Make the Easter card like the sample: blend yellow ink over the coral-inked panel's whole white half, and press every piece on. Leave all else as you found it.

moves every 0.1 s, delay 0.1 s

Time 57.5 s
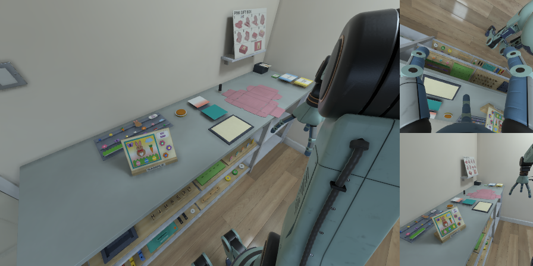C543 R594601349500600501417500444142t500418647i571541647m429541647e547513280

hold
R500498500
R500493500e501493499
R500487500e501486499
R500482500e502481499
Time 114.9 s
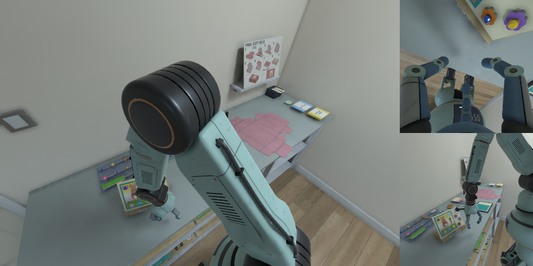C543 R467671304507600505584491554070t500454647i535521646m465521646e492528288

B500525500
B500523500
B500521500
B501518500
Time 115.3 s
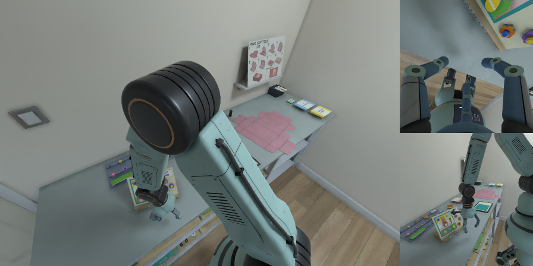C543 R467671304507600505584491554070t500454647i535521646m465521646e493528289

B501516500
B500514500
B500512500
B500509500
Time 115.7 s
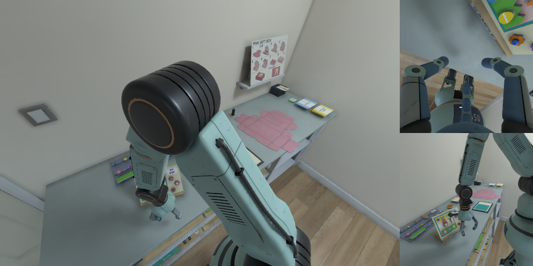C543 R467671304507600505584491554070t500454647i535521646m465521646e492528289

B500507500
B500505500
hold
hold
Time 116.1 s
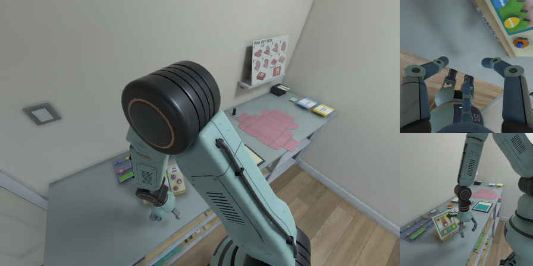C543 R467671304507600505584491554070t500454647i535521646m465521646e492528289

hold
R499486505501502503500t500509499i493496500m507496500
R498470510503504507500t500513499i490494500m510494500
R497456516504507510500t500513499i490494500m510494500
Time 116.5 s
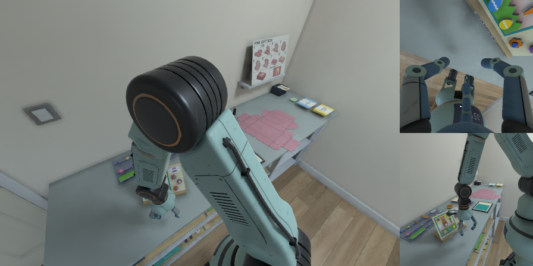C543 R466664306502600507586495551057t500461647i531518646m469518646e498523286

R497449524504510512500t500512500i490494500m510494500
R496449535504513514500t500512500i492495500m508495500
R496457544502517513500t500507500i496498500m504498500
R497473554499520511500t500505500i497498500m503498500
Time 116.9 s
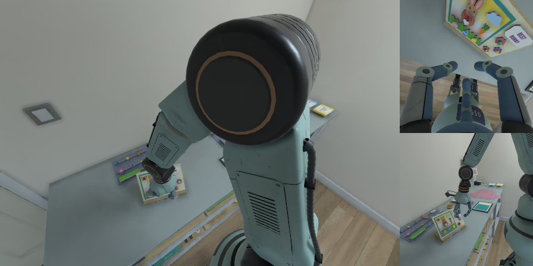C543 R464643321485598513594510533033t500475647i521512646m479512647e516514280

R500489562496521510500t500503499i496497499m504497499
R504498565496520510500t500509497i488493495m512493495
R509500565496520510500t500504499i496498499m504498499
R515501564497519510500t500508497i492495496m509495496
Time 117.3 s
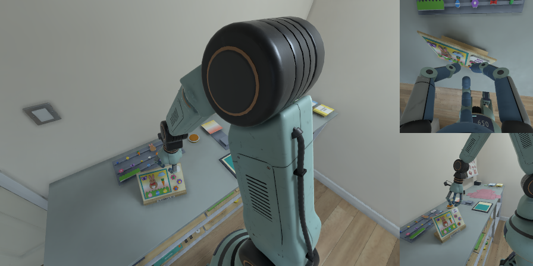C543 R465640349473596512596527502017t500482645i513508644m487507644e517518292

R518501562499518511500t500496502i506503503m494503503
R522501561500518511500
R525501560502517511500m493504503
R529502558503516511500i503502501
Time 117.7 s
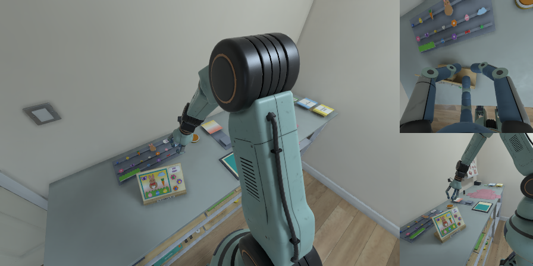C543 R475640377462590520587542476026t500479646i518510646m482510646e521523305

R532502555504515510500
R535501554505515510500
R537501552506515509500
R540501550506515509500
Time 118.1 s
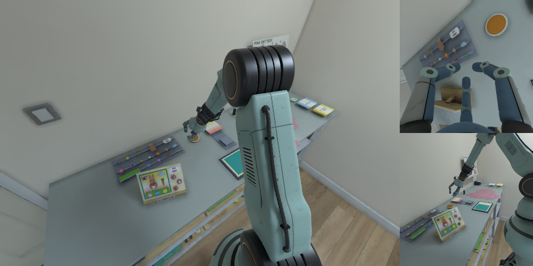C543 R490640402455582535573557461028t500478647i519511647m481511647e528530316

R543501548506515509500
R545503546507514508500
R546506543507513508500
R545517539506512507500
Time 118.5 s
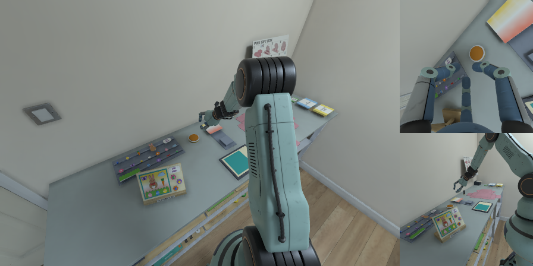C543 R510641423454572552555569454028t500478647i519511647m481511647e537537326

R543529535505511506500
R538541528502510506500
R532550522501508505500
R527557518500507504500
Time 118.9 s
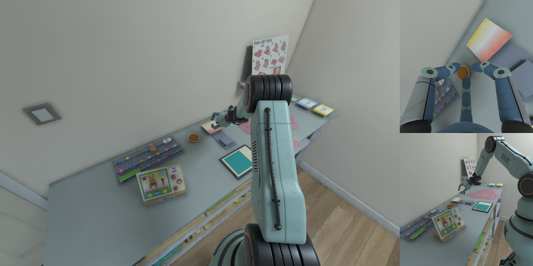C543 R528657436456565561542575449028t500478647i519511647m481511647e546554338

R523557514500506503500
R516547509500504502500
R510535505500503501500
R503519502
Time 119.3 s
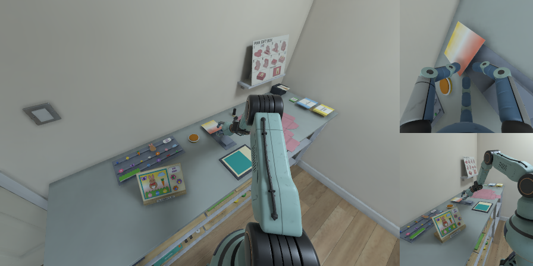C543 R536677441458564564535577447028t500478647i519511647m481511647e552571345

hold
hold
hold
hold
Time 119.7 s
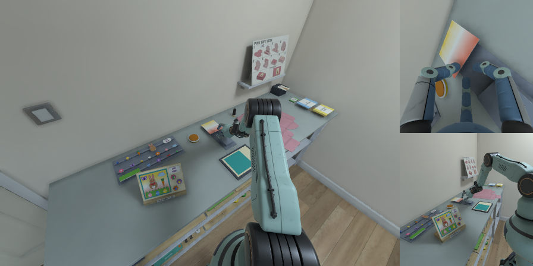C543 R536679441458564564535577447028t500478647i519511647m481511647e552572346

hold
R500500500
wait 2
R497507506499500500500
R494512512
R492512514
R491508514
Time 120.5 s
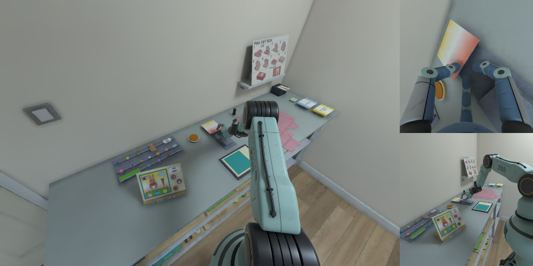C543 R535682445458565564535576446028t500478647i519511647m481511647e550578348

R491504514
R492501513
R496500507
R499499502
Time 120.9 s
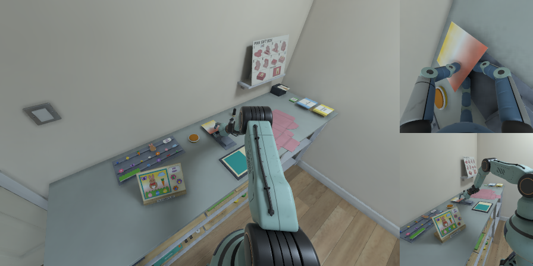C543 R531684450458565563536576446028t500478647i519511647m481511647e549582349

hold
hold
R500497500t500505500i496498500m504498500
R500493500
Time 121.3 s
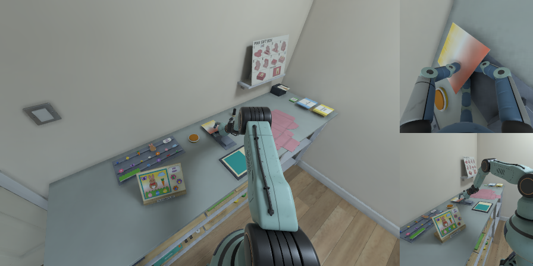C543 R531683450458565564535576446027t500479647i519511647m482510647e549582349

R500492500t500505500i496498500m504498500
R500492500t500505500i495497500m505497500
R500492500t500505500
R501493500t500505500i495497500m505497500
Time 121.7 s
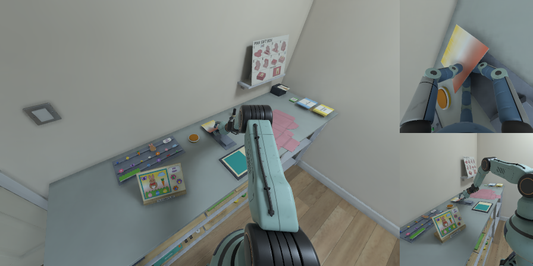C543 R531680450458565564535576446016t500485647i514508647m486508647e548579348

R501496500t500505500i495497500m505497500
R500499500t500505500i495497500m505497500
Rt500505500i495497500m505497500
Rt500501500i495497500m505497500
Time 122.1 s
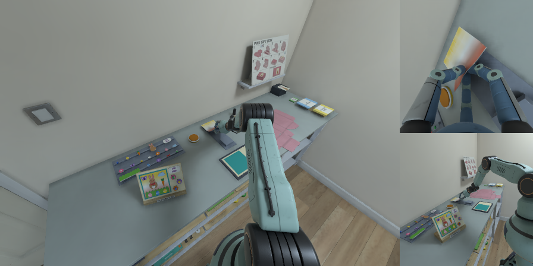C543 R531678450458565564535576446005t500490647i509505647m491505647e548578348

Rt500503498i497498498m503498498
Rt500504498i497498497m503498497
Ri498498498
hold
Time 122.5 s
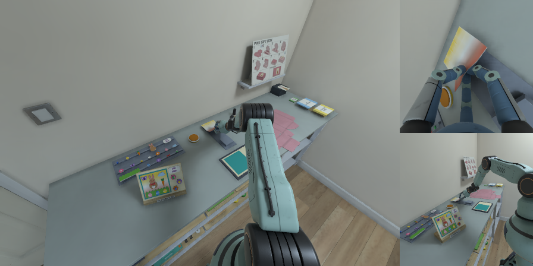C543 R531678450458565564535576446002t500491647i507505647m493505647e548578348

R500498500i499497499m502497499
R499487502
R497474504
R495463507
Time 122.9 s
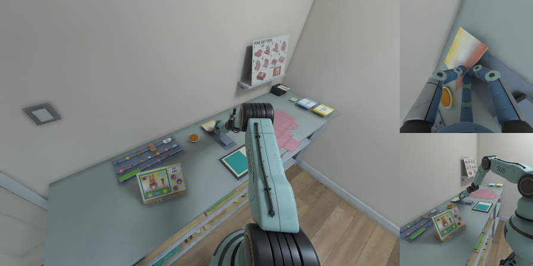C543 R531674451458565564535576446002t500491647i507505647m493505647e548574347

R494459509
R495463508
R498470503
R503481492
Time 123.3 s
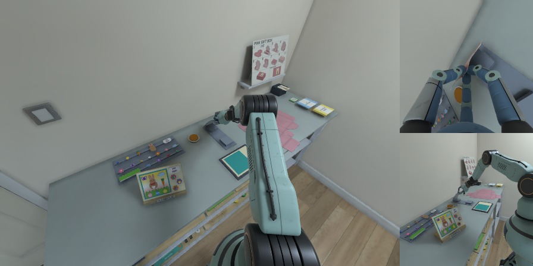C543 R528658454458565564535576446002t500491647i507505647m493505647e546566344

R508490480
R514495466
R519498453
R522500446
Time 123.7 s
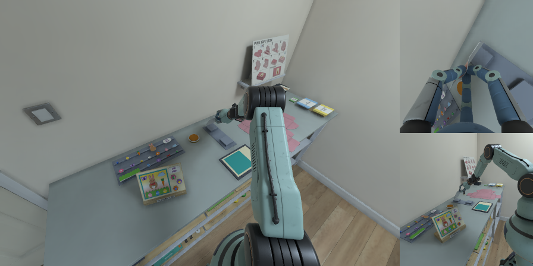C543 R533654443458564564535576446002t500491647i507505647m493505647e549554337

R522501445
R522501445
R522501445
R522500445
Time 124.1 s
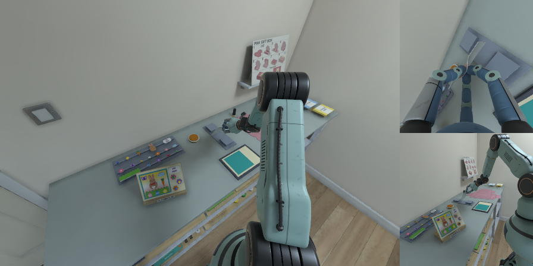C543 R543654419458564564535577446002t500491647i507505647m493505647e554542329

R522500446
R521502447
R520506451499499501500
R513514467
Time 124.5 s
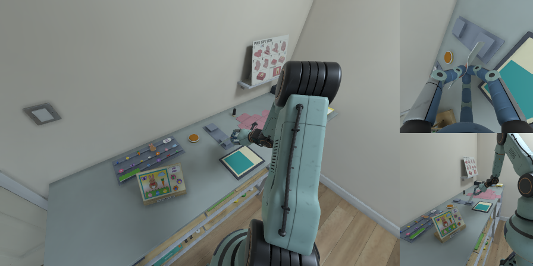C543 R552654396459564564535577446002t500491647i507505647m493505647e561536321

R507520484
R502514495
hold
R500501499
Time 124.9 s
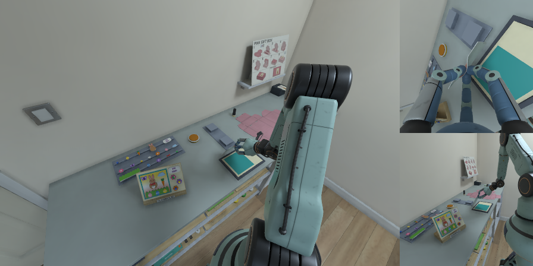C543 R555660389458564564535577446002t500491647i507505647m493505647e564538323

hold
hold
hold
hold
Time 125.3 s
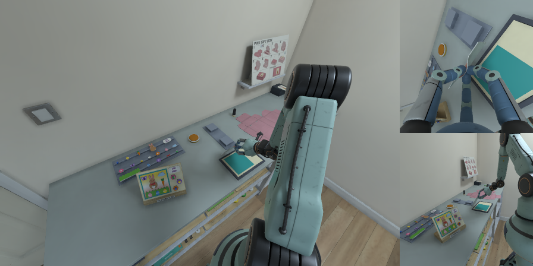C543 R555660389458565564535576446002t500491647i507505647m493505647e564539323

R508506492
R517514483500501499500
R519519478499501499500
R517522476496500498500
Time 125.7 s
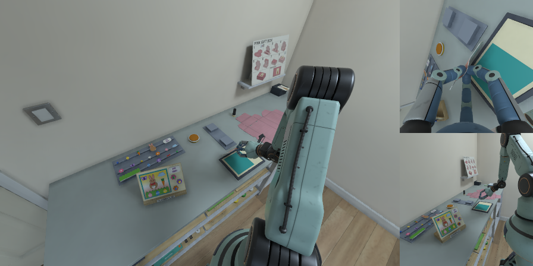C543 R560664384459565564535576445002t500491647i507505647m493505647e570541323

R514523479489500493500
R510522484481500488500
R504515493478500485500
R500508500480500486500
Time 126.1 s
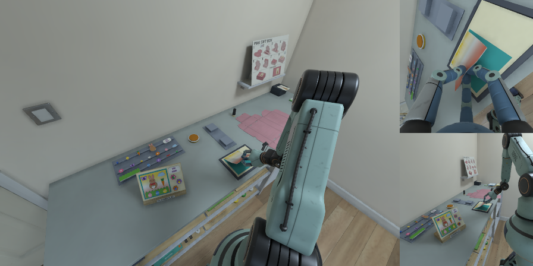C543 R566675375470584546545555430002t500491647i507505647m493505647e567540324

R500502502489500491500
hold
R500500501499500499500
hold
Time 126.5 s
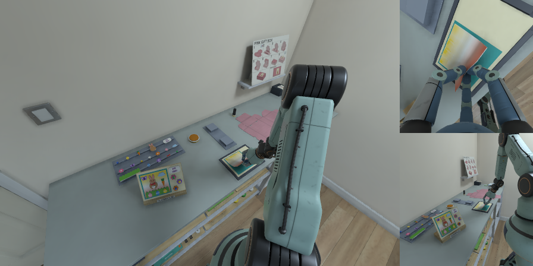C543 R566676375477590537549544425002t500491647i507505647m493505647e563539324

hold
R500500500
hold
hold
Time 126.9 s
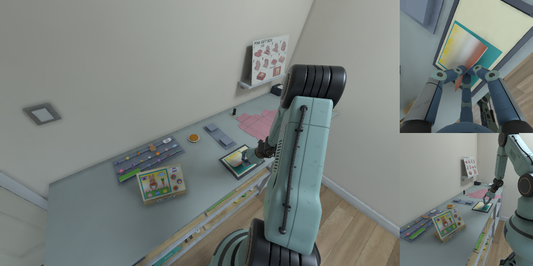C543 R566676375477590537549543425002t500491647i507505647m493505647e563539324

hold
R499501501494500496500
R497501502487500492500
R497501504486500491500
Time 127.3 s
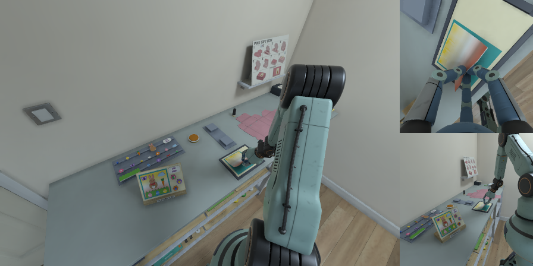C543 R565676375480593531551536422002t500491647i507505647m493505647e559539325

R498502505487500491500t500503498i498498498m503498498
R499502504488500491500
R500503502493501494500
R500504500497501498500
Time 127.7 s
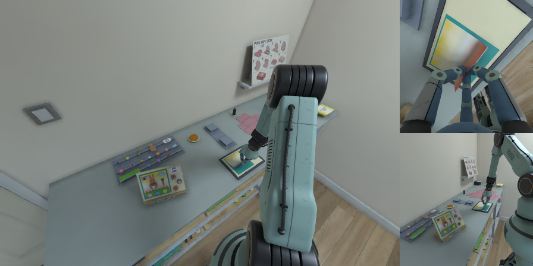C543 R565677377492599513554515417001t500491647i507505646m493505646e554540327

R501506499499500500500
R501507499
hold
R500502500
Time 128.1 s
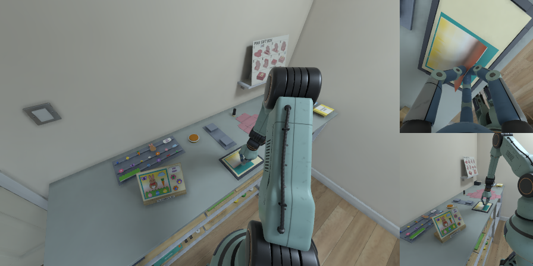C543 R565679377493599511554514417001t500491647i507505646m494505646e555542329

hold
hold
Rt500499500m501497499
Ri499499499m501498499
Rt500499500
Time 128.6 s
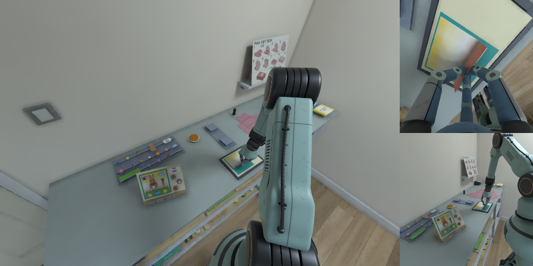C543 R565679377493599512554514417002t500490647i507505646m494504646e555542329

Rt500499500m501499500
Rt500499500
Rt500498500
hold
